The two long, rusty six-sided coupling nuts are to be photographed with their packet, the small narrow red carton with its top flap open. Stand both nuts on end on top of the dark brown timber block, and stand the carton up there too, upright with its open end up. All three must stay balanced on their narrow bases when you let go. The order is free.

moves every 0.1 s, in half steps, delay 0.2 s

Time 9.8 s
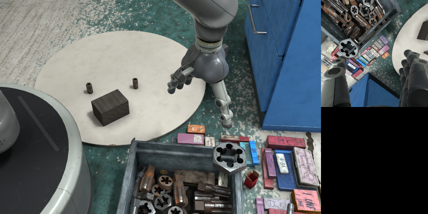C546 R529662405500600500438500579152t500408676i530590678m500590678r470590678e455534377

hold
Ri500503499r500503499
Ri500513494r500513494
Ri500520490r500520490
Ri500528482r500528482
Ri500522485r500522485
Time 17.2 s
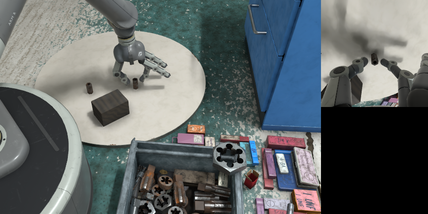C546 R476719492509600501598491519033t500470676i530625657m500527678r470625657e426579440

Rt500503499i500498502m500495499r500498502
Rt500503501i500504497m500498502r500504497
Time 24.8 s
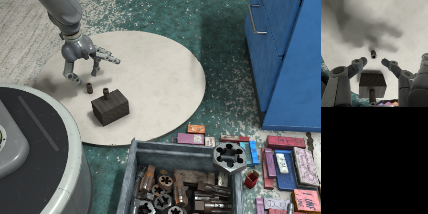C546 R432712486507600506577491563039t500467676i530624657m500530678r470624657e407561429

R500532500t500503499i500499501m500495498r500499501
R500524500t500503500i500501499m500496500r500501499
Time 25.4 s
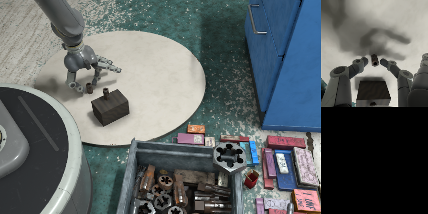C546 R432719486507600506577491563029t500471675i530624658m500524677r470624658e408566434

Rt500503501i500506495m500498502r500506495
Rm500497501
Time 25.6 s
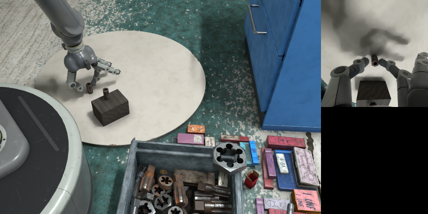C546 R432719486507600506577491563027t500472675i530618663m500522677r470618663e408566434

Rt500503501m500497501
Rt500504500m500495500
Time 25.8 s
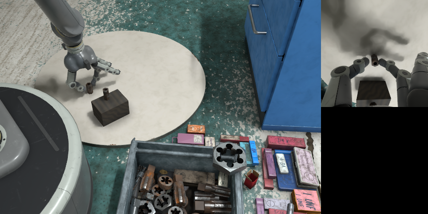C546 R432719486507600506577491563023t500474676i530621660m500521678r470621660e408566434

Rt500505500m500495500
Rt500505500m500495500
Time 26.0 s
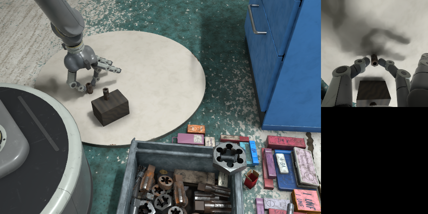C546 R432719486507600506577491563020t500476676i530624657m500519678r470624657e408566434

Rt500501500m500498499
Rt500502499i500499501m500494497r500499501
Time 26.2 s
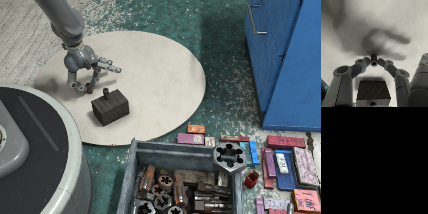C546 R432719486507600506577491563016t500478676i530625657m500518679r470625657e408566434

Rt500505498i500495504m500489496r500495504
Ri500490508m500489496r500490508
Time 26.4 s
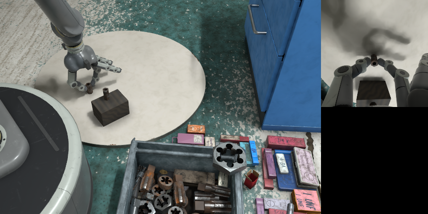C546 R432719486507600506577491563016t500478676i530625657m500517678r470625657e408566434

Rt500507497m500489496
Ri500492506r500492506
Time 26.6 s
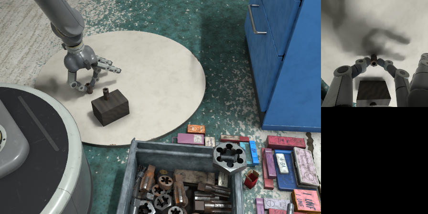C546 R432719486507600506577491563015t500478676i530620661m500516678r470620661e408566434

Ri500492506r500492506
Ri500492505r500492505
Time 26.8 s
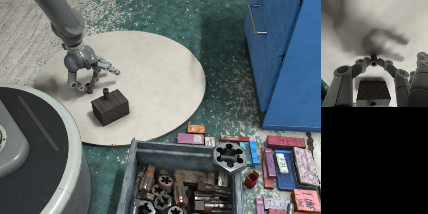C546 R432719486507600506577491563014t500478675i530614666m500516678r470614666e408566434

R500496500i500492505r500492505
R500484500i500492505r500492505
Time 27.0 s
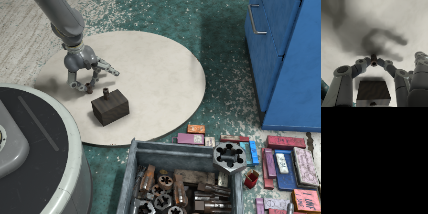C546 R432719486507600506577491563014t500478675i530610668m500516678r470610668e408566434

R502466499i500492505r500492505
R506442491500508500500
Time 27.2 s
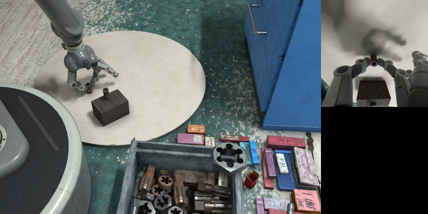C546 R432718486507600506577491563014t500478675i530605671m500516678r470605671e408565433

R509424482500516500500
R518416466500522500500
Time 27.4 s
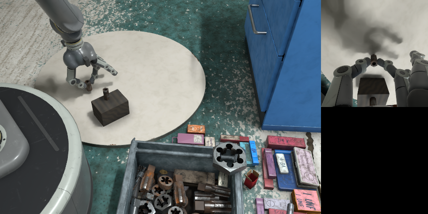C546 R433710484507600506580491560014t500478675i530600674m500516678r470600674e407561429

R526420449498528501500
R534428436498532501500
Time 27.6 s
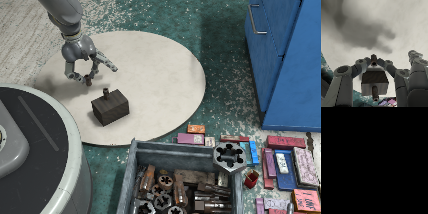C546 R435703481508600506583490555014t500478675i530600675m500516678r470600675e405555422

R540438427497534499500
R543452421497536499500
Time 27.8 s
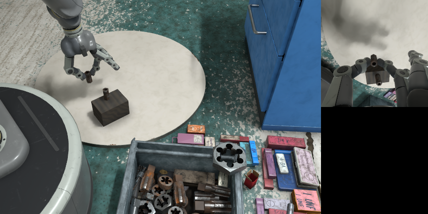C546 R438694474508600505589491544014t500478675i530600675m500516678r470600675e403550413

R544470415498536501500
R544500418498532501500
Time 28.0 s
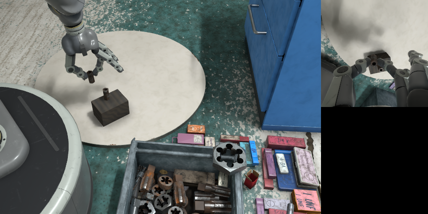C546 R443689465509600504595491531014t500478675i530600675m500516678r470600675e402547406

R540528427498528501500
R527544453497520499500
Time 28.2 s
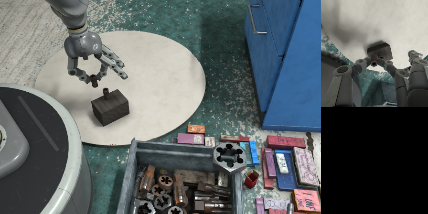C546 R449689454508600502598491516014t500478675i530600675m500516678r470600675e403545401

R511544481499512498500
R503528493
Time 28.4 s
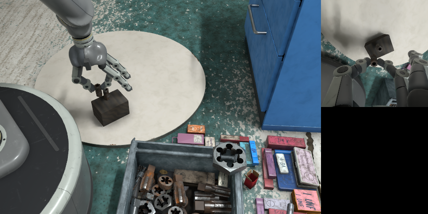C546 R451693450508600501599492511014t500478675i530600675m500516678r470600675e405546403

hold
hold
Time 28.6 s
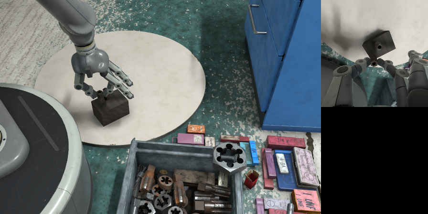C546 R451697449509600501599491509014t500478675i530599675m500516678r470599675e406547406

hold
hold
R502510503499500503500
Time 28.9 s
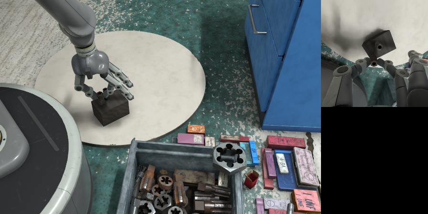C546 R451697449509600501599491509014t500478675i530599675m500516678r470599675e406547406

R503520505497500507500
R502522503
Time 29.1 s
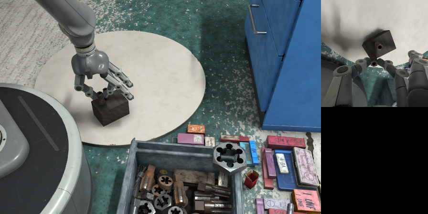C546 R451697450508600501599492509014t500478675i530599675m500516678r470599675e407548407

R501516502
R501512502
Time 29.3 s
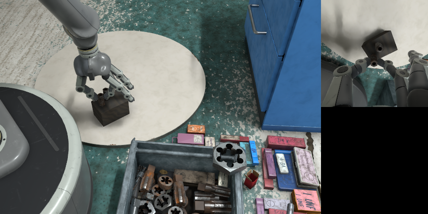C546 R452700450506600500599494509014t500478675i530599675m500516678r470599675e409549409

R500508500
R500504500
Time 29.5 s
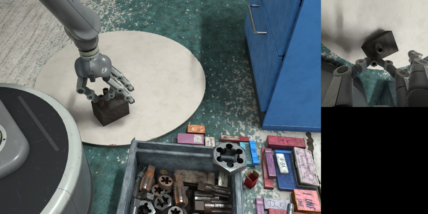C546 R452702450506600500599494509014t500478675i530599675m500516678r470599675e410550411

R500502500t500505499m500492498
Rt500502499m500497499
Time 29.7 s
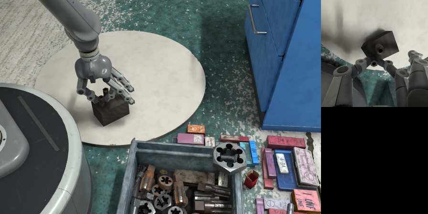C546 R452702450506600500599494509014t500478675i530599675m500516678r470599675e410550411

Rt500499500m500501500
Rt500498500m500502500
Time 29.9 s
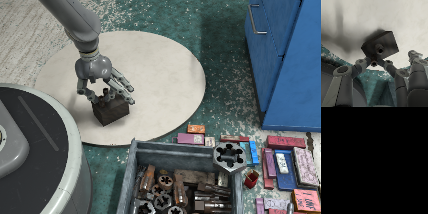C546 R452702450506600500599494509016t500478675i530599675m500517678r470599675e410550411

Rt500496500m500503500
Rt500495500m500504500
Rt500492500i500512492m500509500r500512492
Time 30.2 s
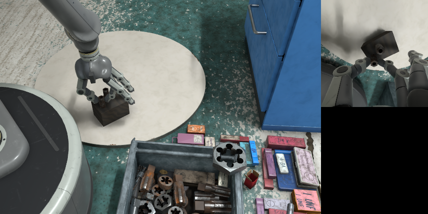C546 R452702450506600500599494509019t500476676i530599675m500519678r470599675e410550411

Rt500496500i500518488r500518488
Ri500519487r500519487
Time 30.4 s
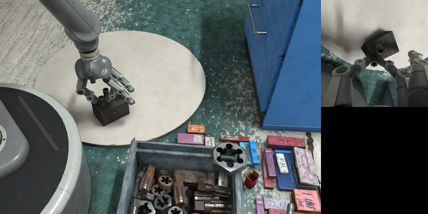C546 R452702450506600500599494509023t500474676i530600675m500520678r470600675e410550411

Ri500515489r500515489
Ri500509493r500509493
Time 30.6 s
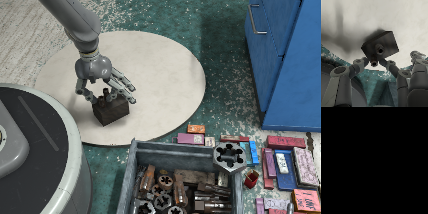C546 R452702450506600500599494509032t500471676i530612667m500526678r470612667e410550411

Ri500505495r500505495
hold
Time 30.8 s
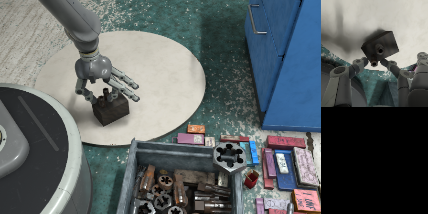C546 R452702450506600500599494509033t500471676i530620661m500527678r470620661e410550411

Ri500502498r500502498
hold
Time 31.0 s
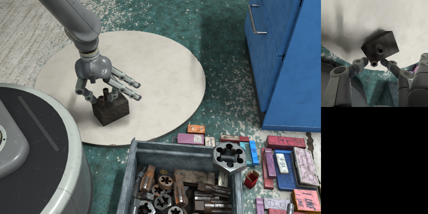C546 R452702450506600500599494509033t500471676i530623659m500527678r470623659e410550411

R500496500t500496500m500504500
R502482499t500493500m500507500
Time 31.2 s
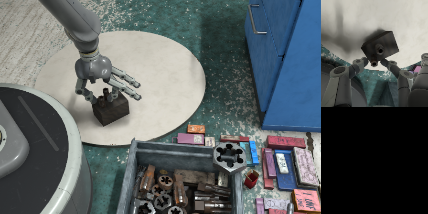C546 R452702450506600500599494509033t500471676i530624657m500527678r470624657e410550411

R504464502t500493500
R513446506500504500500
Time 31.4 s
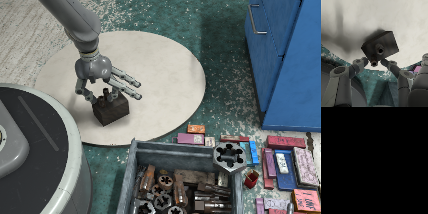C546 R452701450506600500599494509036t500469676i530625656m500529678r470625656e409550410

R530436509498506501500
R557448517497508502500
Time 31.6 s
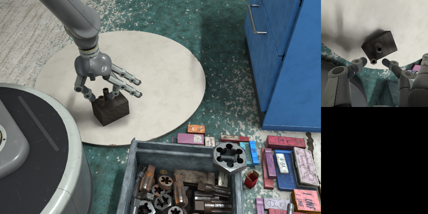C546 R452697450506600500599494508045t500465676i530625656m500533678r470625656e407547406

R585468523496512501500
R599484518496514501500
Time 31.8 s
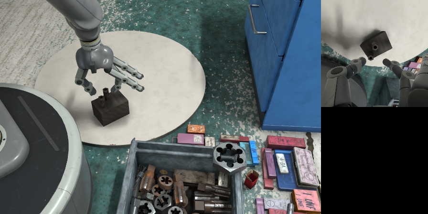C546 R457689452506600500600494506047t500464676i530625656m500534678r470625656e408547404

R601488514496516501500
R602492509496518501500
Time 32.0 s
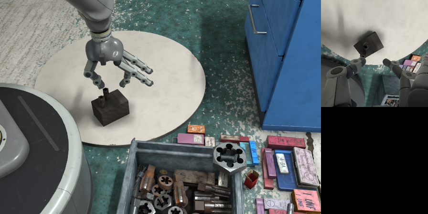C546 R467686454505600498600495501047t500464676i530625656m500534678r470625656e412550408

R602496504497518499500
R602498497497518499500
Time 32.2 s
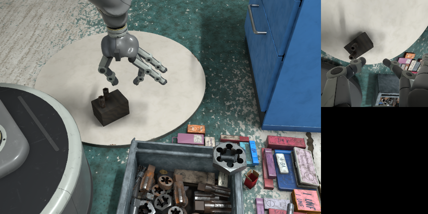C546 R478685455504600495600495494047t500464676i530625656m500534678r470625656e418553413

R603498491496518501500
R603500484496520501500
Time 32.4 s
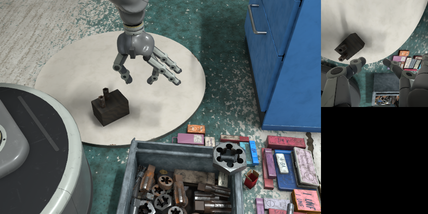C546 R490685455504600494599496487047t500464676i530625656m500534678r470625656e423557416

R599502479497520499500
R598504473496520498500
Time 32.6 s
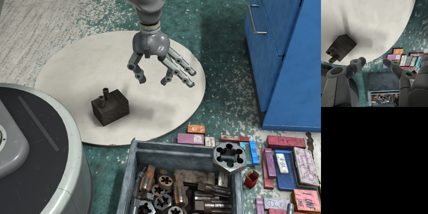C546 R501685453502600491598496480048t500464676i530625656m500534678r470625656e430562419

R596504467494520499500
R593506459496522501500
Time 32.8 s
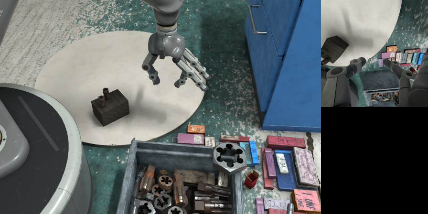C546 R512685450501599490596496472048t500464676i530625656m500534678r470625656e437567421

R590508454496522501500
R586510449496520501500
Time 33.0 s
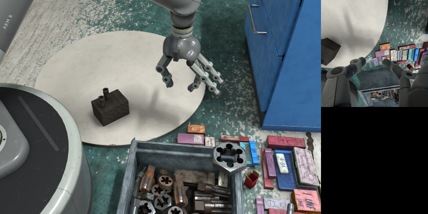C546 R523685446500599487593496464048t500464676i530625656m500534678r470625656e444573421

R585512443496520498500
R580512437496520498500
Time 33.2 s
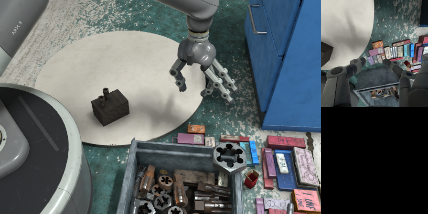C546 R533687441498599486590496457048t500464676i530625656m500534678r470625656e451579421

R575512433496520501500
R570514429496520501500
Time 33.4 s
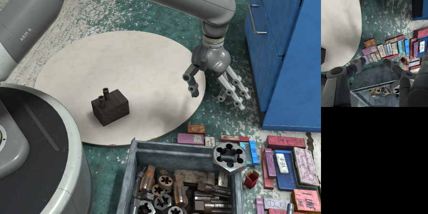C546 R542688434497599484586495449048t500464676i530625656m500534678r470625656e457585419

R567518424497520499500
R561520423497518499500
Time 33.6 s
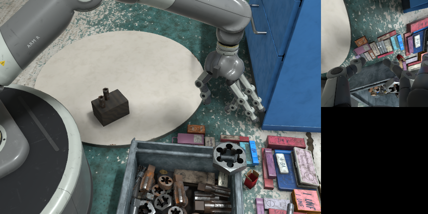C546 R552690424494598482581494441048t500464676i530625656m500534678r470625656e464592416

R558520418494516499500
R551522415494516499500
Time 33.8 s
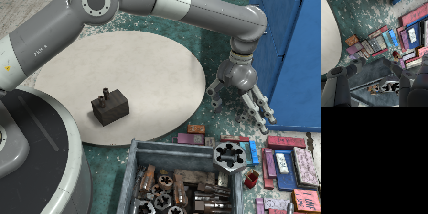C546 R557691417493598482577494437048t500464676i530625656m500534678r470625656e470598411

R548526413497516499500
R541532417497514499500
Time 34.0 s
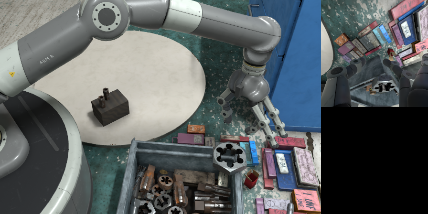C546 R564694405491598480572492431048t500464676i530625656m500534678r470625656e475605406

R533534423497512499500
R522534442497510499500
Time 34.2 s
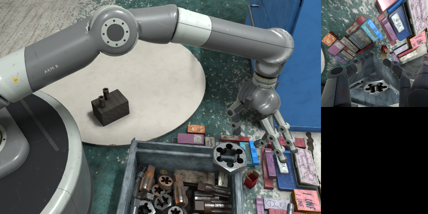C546 R568697398490597480569492428048t500464676i530625656m500534678r470625656e479611401

R513532462497506499500
R506522484
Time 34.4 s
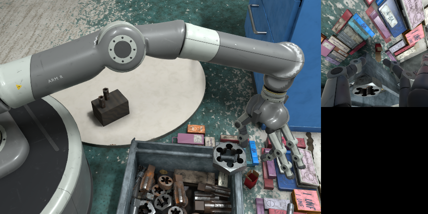C546 R571701389489597479565491425048t500464676i530625656m500534678r470625656e482617396

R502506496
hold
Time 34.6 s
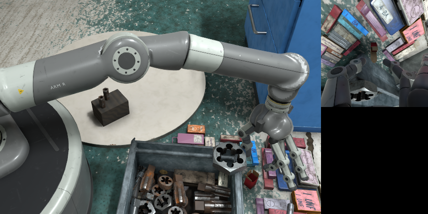C546 R572704386488597478564491424048t500464676i530625656m500534678r470625656e483619395

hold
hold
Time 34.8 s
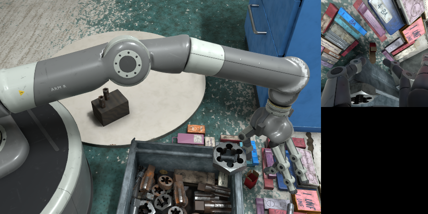C546 R572704386489597478564491424048t500464676i530625656m500534678r470625656e483619395

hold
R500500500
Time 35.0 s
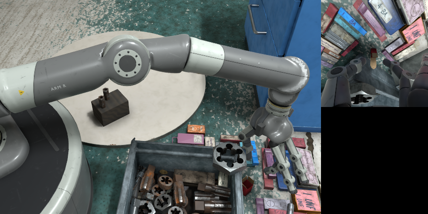C546 R572704386489597478564490424048t500464676i530625656m500534678r470625656e483619395

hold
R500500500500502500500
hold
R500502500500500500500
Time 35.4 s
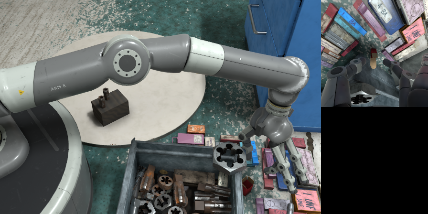C546 R572704386489597478564490424048t500464676i530625656m500534678r470625656e483619395

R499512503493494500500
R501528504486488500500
